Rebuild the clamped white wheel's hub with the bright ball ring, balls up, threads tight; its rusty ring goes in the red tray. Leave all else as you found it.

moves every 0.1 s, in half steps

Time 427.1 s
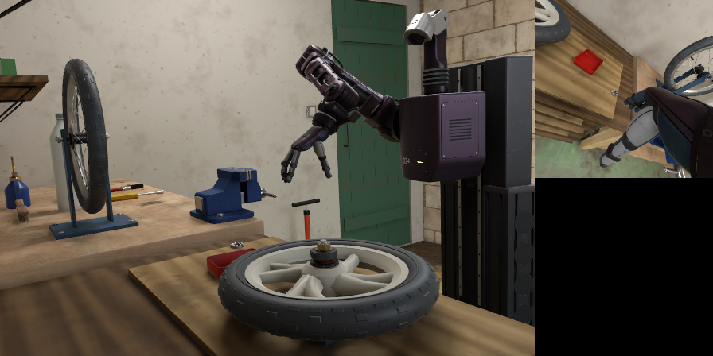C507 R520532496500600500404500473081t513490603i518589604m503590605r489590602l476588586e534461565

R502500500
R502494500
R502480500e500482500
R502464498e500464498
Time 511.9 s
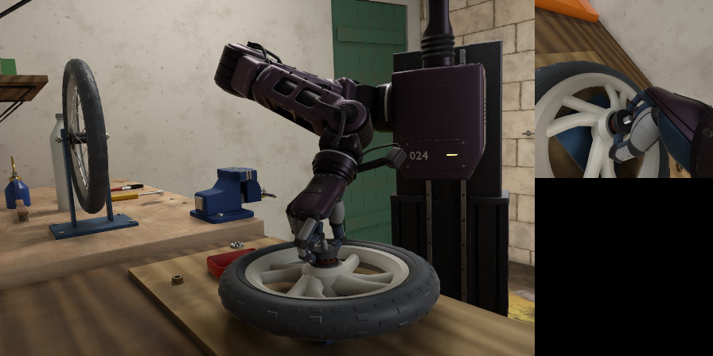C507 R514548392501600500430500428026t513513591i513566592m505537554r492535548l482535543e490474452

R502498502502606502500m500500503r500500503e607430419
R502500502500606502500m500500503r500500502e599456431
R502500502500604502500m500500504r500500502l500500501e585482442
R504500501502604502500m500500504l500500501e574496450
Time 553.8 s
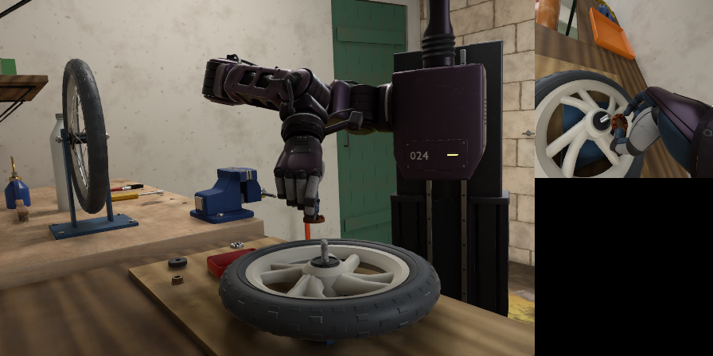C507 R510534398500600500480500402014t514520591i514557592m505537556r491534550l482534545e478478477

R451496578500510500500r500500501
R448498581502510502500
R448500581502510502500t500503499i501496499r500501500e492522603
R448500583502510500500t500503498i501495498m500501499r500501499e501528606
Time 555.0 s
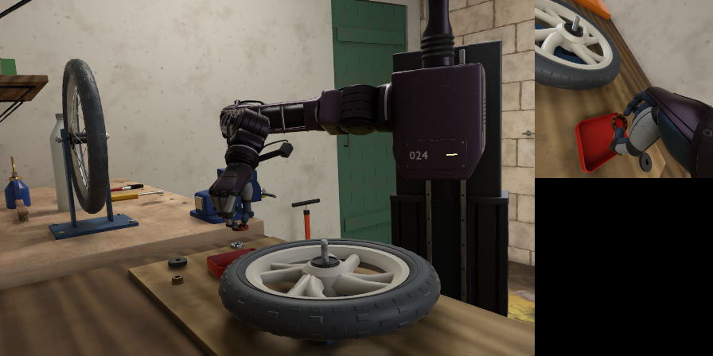C507 R482548440500600500457500410014t514520591i514557592m505538553r492536547l481535543e481498528

R499546504i501496498r500499502
R500530502500502500500
Rm500500501
R502504500m500499501r500500501l500500501
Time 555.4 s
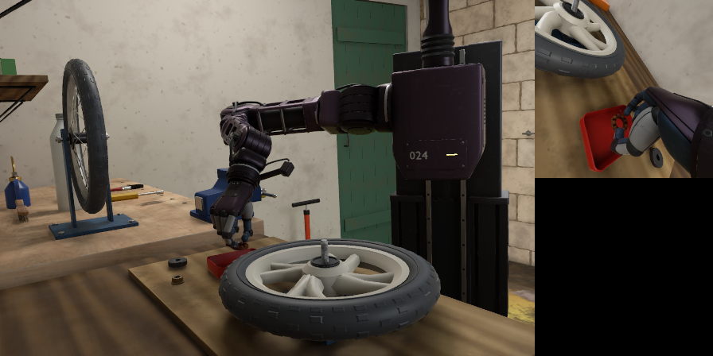C507 R482555441500600500455500411014t514520591i515557592m505538555r492535549l482534545e481499528

hold
Rm500500501
hold
hold
R502498498
hold
R502498498
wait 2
R498512502
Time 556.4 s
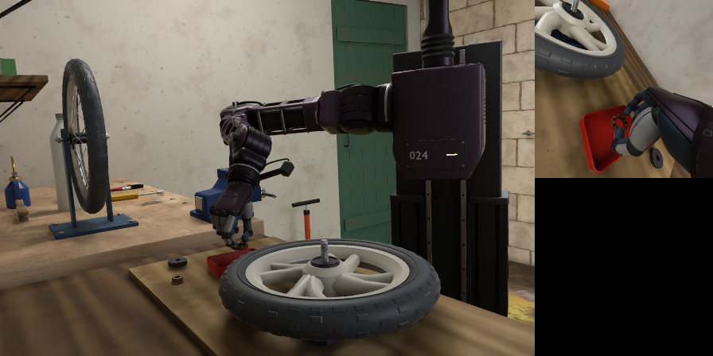C507 R482555441500600500455500411014t514520591i515557592m505537557r492535550l482534546e481499527

R497526507500498500500
R499534506
R501536504500498500500
R502530500
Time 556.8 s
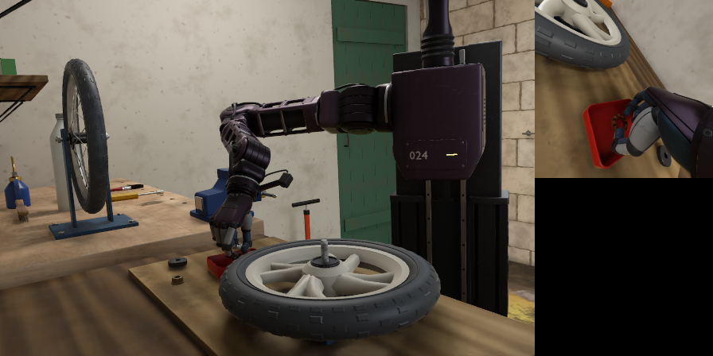C507 R481561442500600500456500410014t514520591i515557592m505537557r492535550l482534546e481499527

R502522500500498500500
R502512500
hold
hold
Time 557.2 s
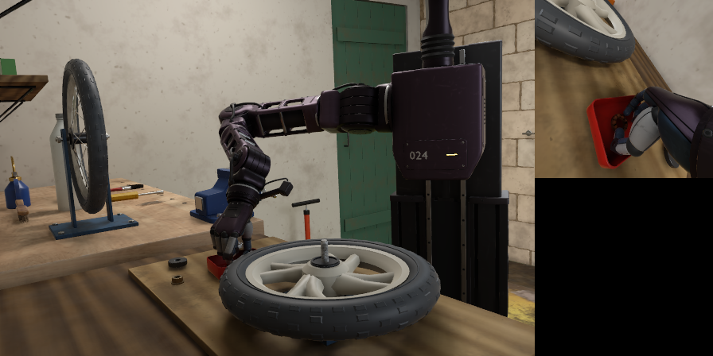C507 R481565442500600500457500410014t514520591i515557592m505537557r492535550l482534546e480499527

hold
R502498498500498502500t500501499i500498499
Rt499500500i500499500
R502498500500496500500t500498500i500502500
Rt500495501i500505500
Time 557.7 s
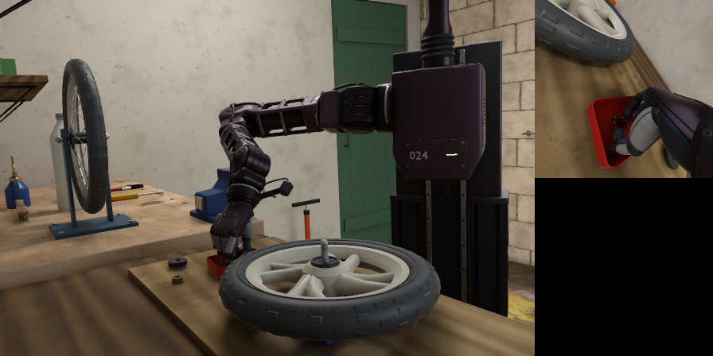C507 R481564442500600500458500409015t514520591i515557592m505537557r492535550l482534546e480499527

R500494500t500496500m500500501r500500501l500500501
R502490500i499503500m500500503r500499502
R502482498m500499504r500499503l500500501
R502474498m500499504l500500501
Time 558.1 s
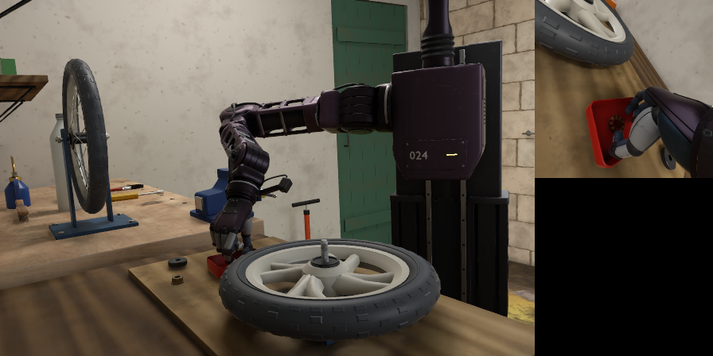C507 R481563442500600500459500409021t514516591i514562592m505537559r492534552l482534547e481499528

R502468500m500500503r500500502l500500501
R503466504r500500502l500500501
R501466516r500500502l501499503
R498470533
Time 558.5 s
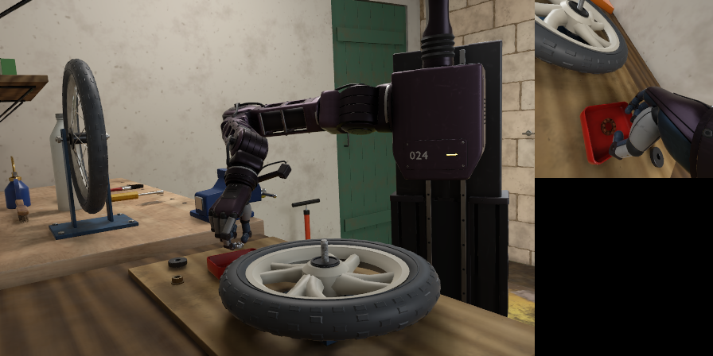C507 R481556443500600500459500409021t514516591i514562592m505537562r492534554l482534548e482500531

R496478558
R494490576500502500500
R493496587
R492498589
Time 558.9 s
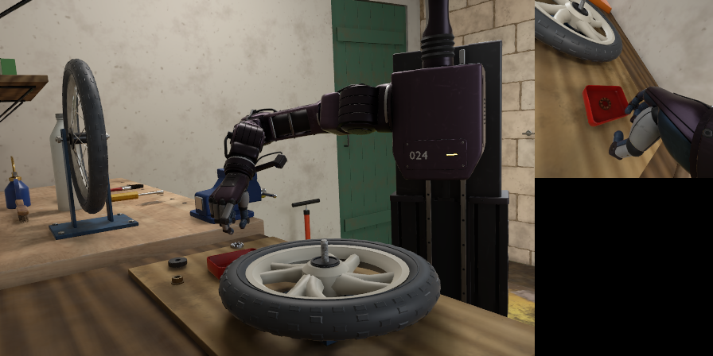C507 R479552459500600499458499409021t514516591i514562592m505537562r492534555l482533550e494505547

R491502585
R492504579502502500500
R494510566
R495516550500502500500
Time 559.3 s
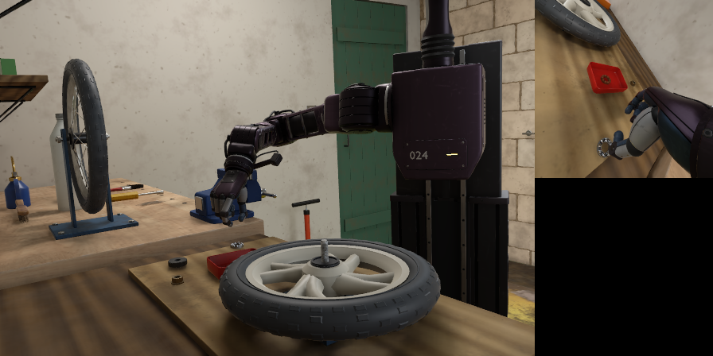C507 R477553476500600500457500410021t514516591i514562592m505537562r492534555l482533550e509505560

R497520529
R500520512
R500512502
hold
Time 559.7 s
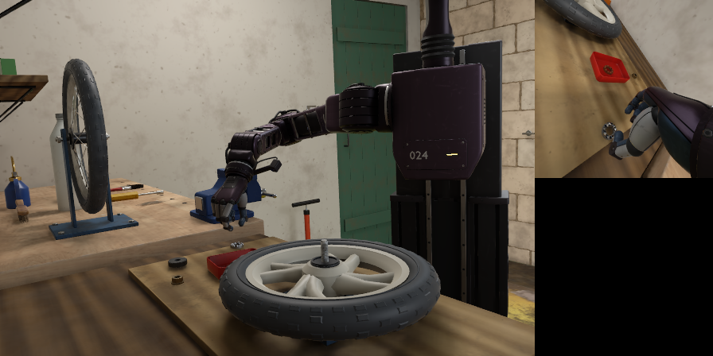C507 R477557480500600499457499410021t514516591i514562592m505537562r492534555l482533550e513505562

hold
R502500498
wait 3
R500512500t500498500i500503500
R500526502
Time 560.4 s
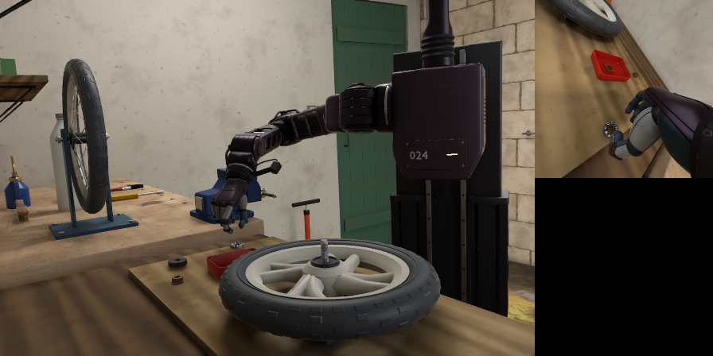C507 R477559480500600500457500410022t514515591i514563592m505537562r492534555l482533550e513505562

R500534502e502512500
R500534502
R500526500
R502518498
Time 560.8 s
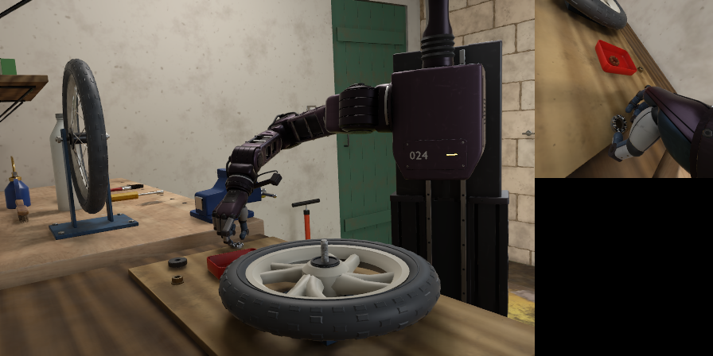C507 R477565481500600500457500410024t514514591i514565592m505537562r492534555l482533550e513507562

R502510498
hold
hold
hold
Rt501511500i501489500
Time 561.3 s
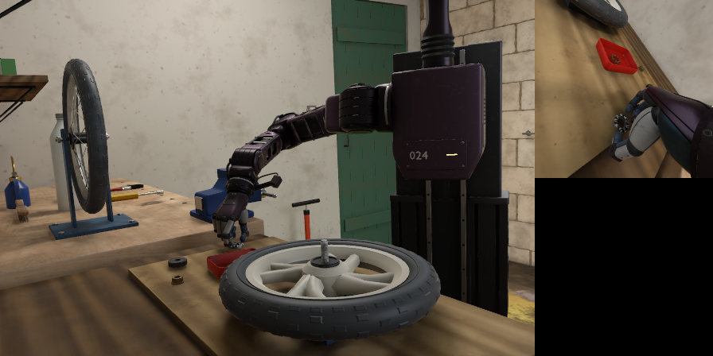C507 R477566481500600500457500410024t514514591i514565592m505537562r492534555l482533550e513507562

Rt500503499i500497499
Rt500503500i500496500
Rt500502500i500499500
Rt500499499i501495499m500500499r500500499l500500499
Rt500500499i500495500m500499500r499500500l500499500
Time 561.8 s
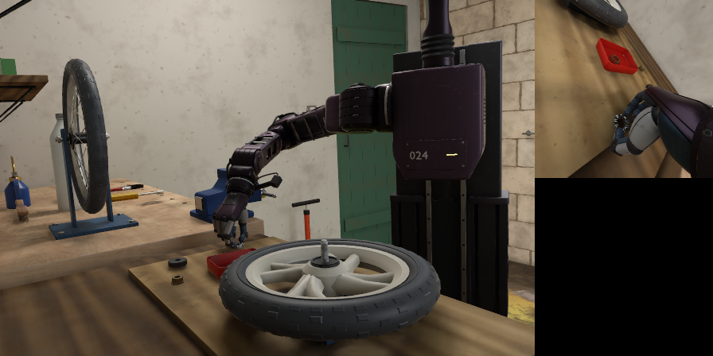C507 R477566481500600499457500410015t514520591i514558592m505537562r492534555l482533550e513507562

Ri500498499l500500499
Rt500505499i500498499m500500498r500500498l500500499
R502498498m500500497l501500498
R502490498t501506499i501495499r501500497l501500498
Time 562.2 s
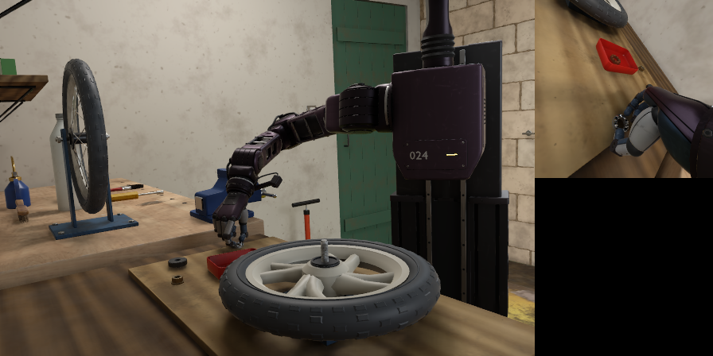C507 R477566481500600499457500410014t514520590i514558591m505536560r492534554l482533549e513507562

R502480498m500500497l501500498
R500472498i501494498r500500498l500500498
R502470498m500500497r500500498l500500498
R502474498r500500498l500500498
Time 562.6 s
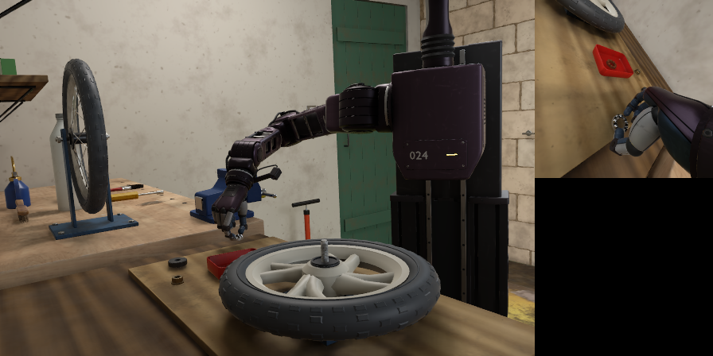C507 R477562481500600499457500410014t514520591i514557592m505536557r492533552l483533546e513505562

R502484498e502502500
Rm500500498r500500498l500501498
hold
hold
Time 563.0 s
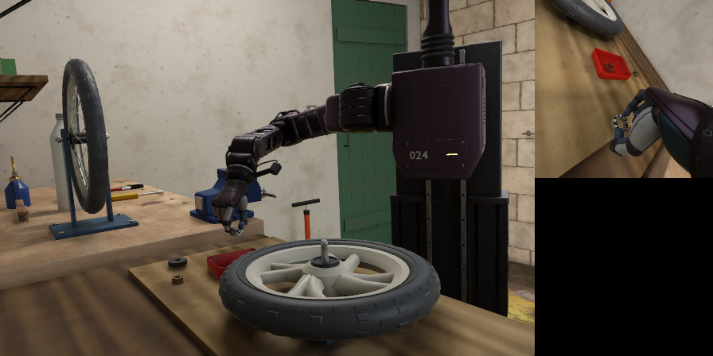C507 R477559481500600500457500410014t515520591i514557592m505536555r492533549l482534544e514506563

Rm500501498r499501499l500501499
R501496496
R507486482
R514474467500498500500
R521460449t500506498m500501500r500501499
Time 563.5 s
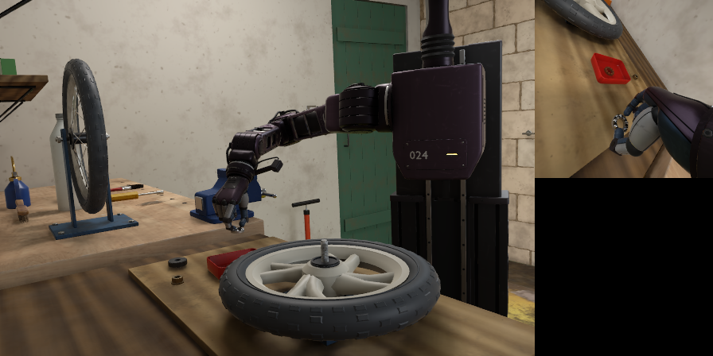C507 R478557479500600499457500410015t515520591i514557592m505537553r491534548l482535543e511505561

R527448436500498500500
R531438425e436494453
R532436421500498500500e428492440
R534436417e422482429
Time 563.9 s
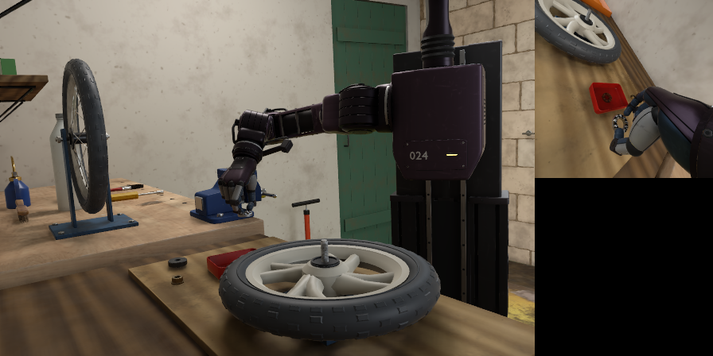C507 R483545466500600500458500409015t514520591i514557592m505538553r492535547l482535543e499504552

R533440415500496500500e423476412
R538454408
R543472403
R547488400500498500500
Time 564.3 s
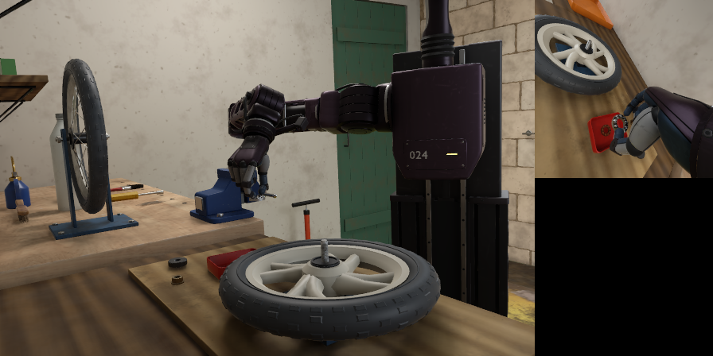C507 R491534447500600500460500408015t514520591i514557592m505538553r492535547l482535543e482497531

R545496398
R545498398500498500500
R546498398
R545500398498498500500
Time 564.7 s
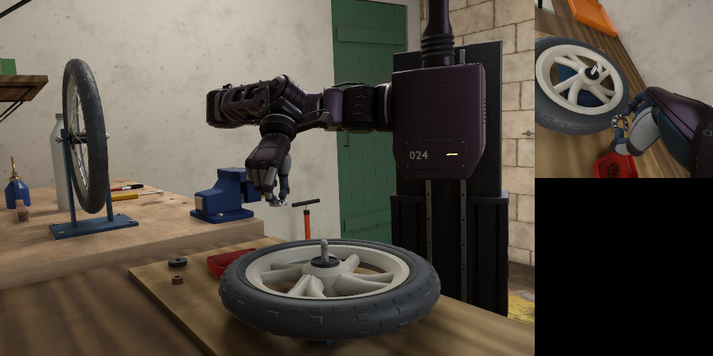C507 R501533423500600501461501408015t514520591i514557592m505538553r492535547l482535543e474490502

R545500398498498500500e504472379
R545500398498498500500e516460385
R541498403498498500500e523468394
R538506416498498500500
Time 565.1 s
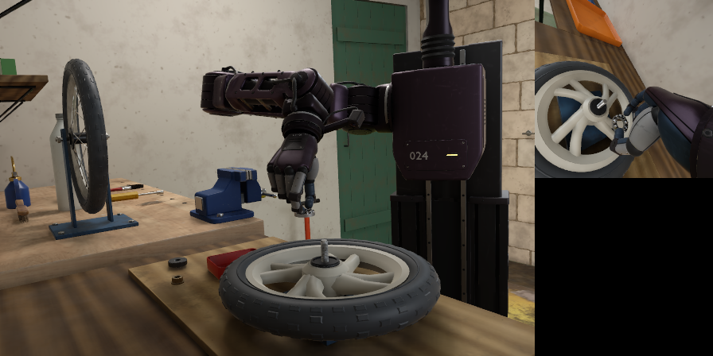C507 R510533401500600500462500407015t514520591i514557592m505538553r492535547l482535543e477483476

R529516436
R518522462498498500500
R507522484
R503514495
